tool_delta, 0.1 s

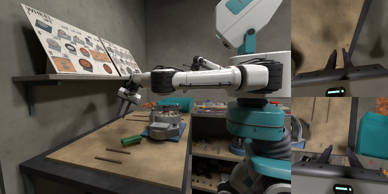R 320 89 1113, -35 93 14, 37 0 93, 60. L -157 201 833, -42 85 32, -90 -43 -2, 23. Base. Camera 1153, 0 11 99, 100 3 0

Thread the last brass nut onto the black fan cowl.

R500500500 L493522530491491455500 B500500500
